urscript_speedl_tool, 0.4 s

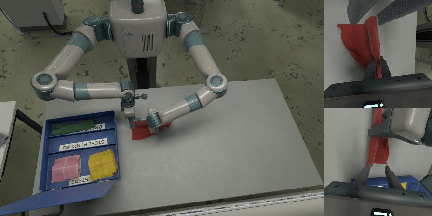R -132 1066 442, 3 97 -25, 11 -25 -96, 54. L -16 1118 476, -5 93 38, -11 -38 92, 16. Base. Camera 2045, 3 89 45, 100 -4 0

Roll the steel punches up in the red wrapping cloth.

speedl(in_tool([0.073, -0.053, 0.000, -0.59, -0.02, 0.00]), a=5) # right
rq_move(139) # right
speedl(in_tool([0.002, 0.004, -0.002, -0.60, 0.00, 0.00]), a=5) # left
rq_move(238) # left
set_base([0.000, 0.000, 0.000])
